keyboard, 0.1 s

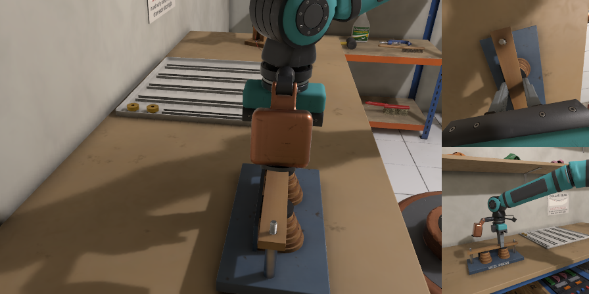R 90 321 537, 0 100 0, 99 0 -16, 31. Camera 1213, 0 48 87, 100 -1 0

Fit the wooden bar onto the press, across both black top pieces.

> f1 z10
